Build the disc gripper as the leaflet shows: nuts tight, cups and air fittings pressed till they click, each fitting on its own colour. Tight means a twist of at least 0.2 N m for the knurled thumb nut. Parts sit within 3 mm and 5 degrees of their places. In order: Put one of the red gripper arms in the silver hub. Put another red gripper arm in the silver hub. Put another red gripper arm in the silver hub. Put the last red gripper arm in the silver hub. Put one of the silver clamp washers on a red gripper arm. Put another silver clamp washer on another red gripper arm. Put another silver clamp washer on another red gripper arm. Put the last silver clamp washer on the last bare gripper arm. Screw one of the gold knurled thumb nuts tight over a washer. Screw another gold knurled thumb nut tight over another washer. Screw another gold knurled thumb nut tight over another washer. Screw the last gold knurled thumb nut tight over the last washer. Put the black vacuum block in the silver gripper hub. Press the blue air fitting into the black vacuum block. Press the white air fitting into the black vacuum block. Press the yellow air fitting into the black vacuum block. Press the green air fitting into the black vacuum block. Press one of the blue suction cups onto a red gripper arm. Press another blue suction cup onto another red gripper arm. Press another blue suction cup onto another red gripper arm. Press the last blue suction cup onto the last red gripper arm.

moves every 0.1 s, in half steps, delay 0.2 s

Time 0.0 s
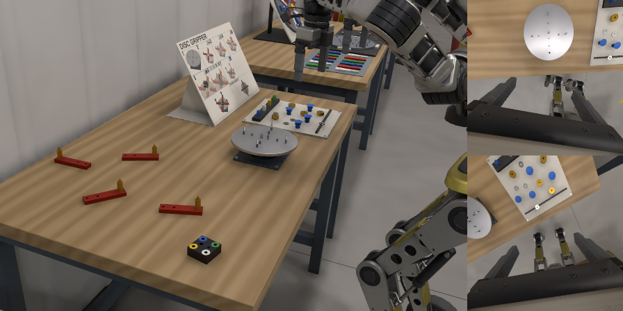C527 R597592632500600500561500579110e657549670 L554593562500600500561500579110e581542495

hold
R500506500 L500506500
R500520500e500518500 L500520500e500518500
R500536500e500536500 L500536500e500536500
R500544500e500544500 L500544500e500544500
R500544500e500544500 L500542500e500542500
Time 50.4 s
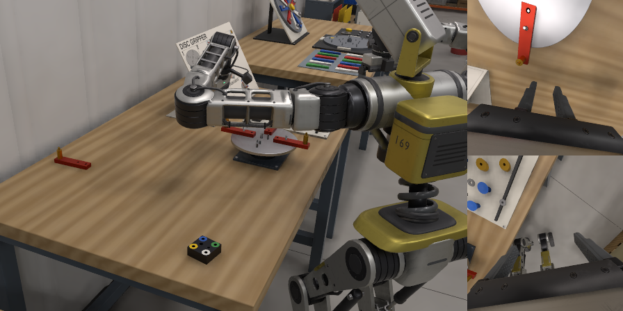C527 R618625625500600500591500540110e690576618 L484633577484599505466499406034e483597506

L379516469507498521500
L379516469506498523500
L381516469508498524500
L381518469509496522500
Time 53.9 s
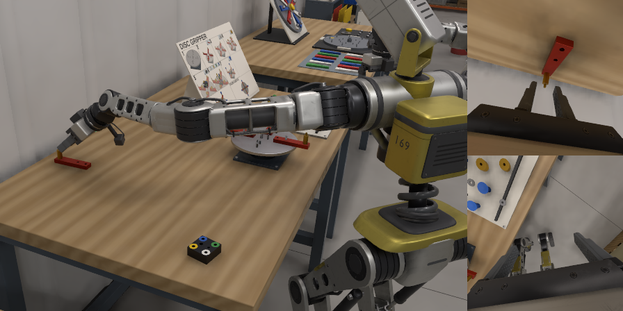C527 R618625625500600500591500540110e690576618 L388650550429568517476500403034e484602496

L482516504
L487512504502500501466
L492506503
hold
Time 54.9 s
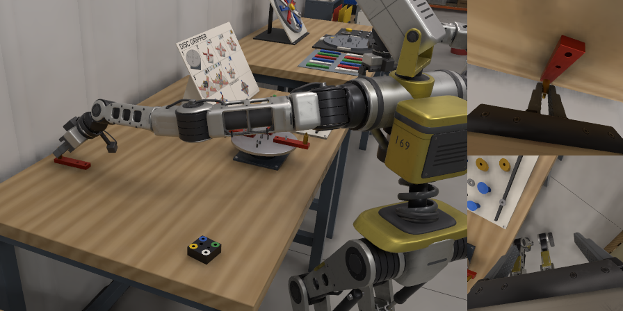C527 R618625625500600500591500540110e690576618 L383656552429568518476500403013e484607506

L534478486
L556488472
L577496463
L597500454
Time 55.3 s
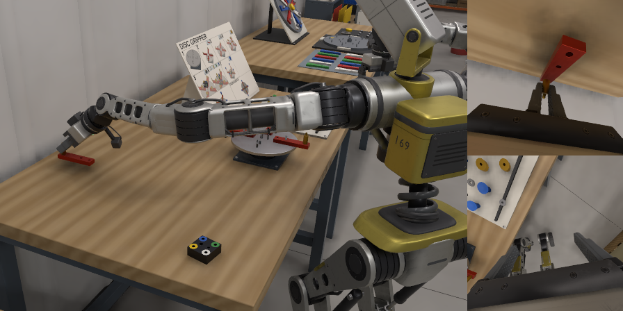C527 R618625625500600500591500540110e690576618 L388651549429568517476499403013e484604499

L610500450
L615500446
L614500447e546448422
L614502447
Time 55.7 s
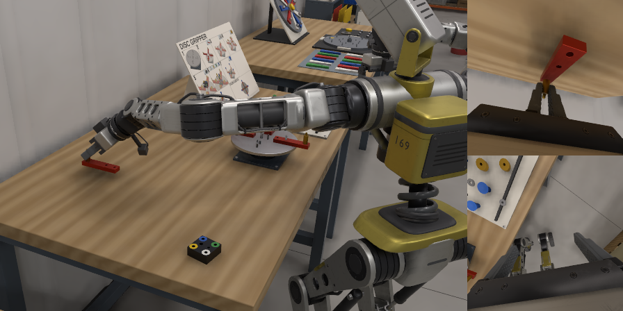C527 R618625625500600500591500540110e690576618 L409651539428568517476499403013e489593477

L611502448
L597502454
L578502465
L552510477
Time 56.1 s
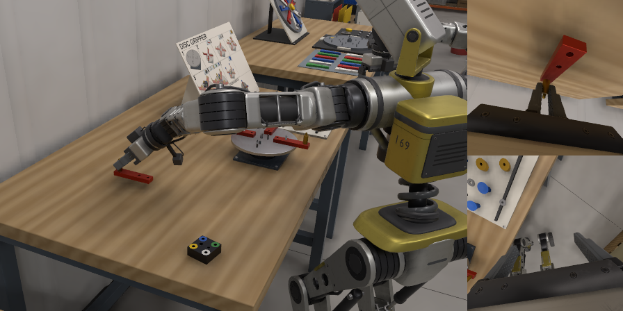C527 R618625625500600500591500540110e690576618 L433651528429568518476500403013e500582462

L530518486
L513522493
L504522497
L500514500
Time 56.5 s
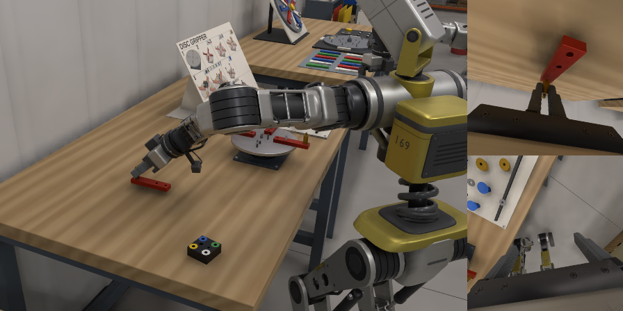C527 R618625625500600500591500540110e690576618 L443653524429568517476499403013e505579457

L500506500
hold
hold
L500502500500500500521
hold
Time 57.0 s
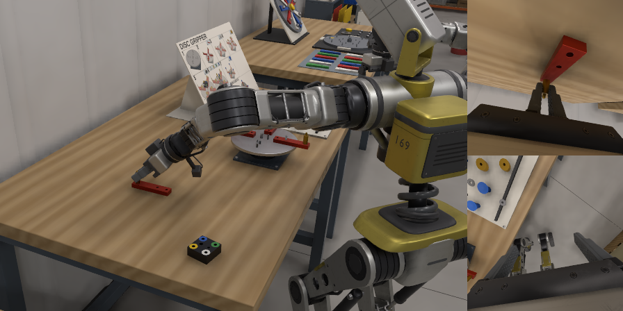C527 R618625625500600500591500540110e690576618 L444656524429568517476500403013e505580457

hold
hold
L502494501
L508484497
L519468494
